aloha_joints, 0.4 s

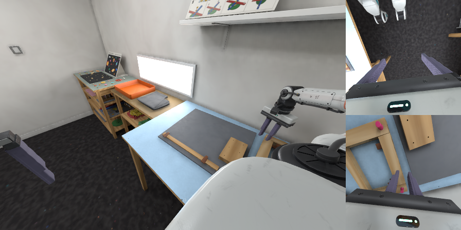R joints 72 119 -96 73 -75 72 -115, 96 -753 886, 0 0 -100, 91 -41 0, 30. L joints 110 31 -87 99 -71 100 -110, 426 113 1088, 0 0 -100, 0 100 0, 128. Torso joints 366. Base. Head -45 35. Camera 132 -62 1353, 58 -58 -57, -71 -71 0
[1.924, 0.540, -1.520, 1.729, -1.232, 1.747, -1.914, 1.00, 1.257, 2.081, -1.670, 1.270, -1.303, 1.259, -2.013, 0.24, 0.366, 0.000, 0.000, 0.000, -0.784, 0.611]

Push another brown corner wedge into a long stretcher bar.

[1.922, 0.541, -1.521, 1.731, -1.233, 1.745, -1.915, 1.00, 1.194, 2.001, -1.554, 1.500, -1.379, 1.252, -1.196, 0.24, 0.367, 0.000, 0.000, 0.000, -0.783, 0.611]
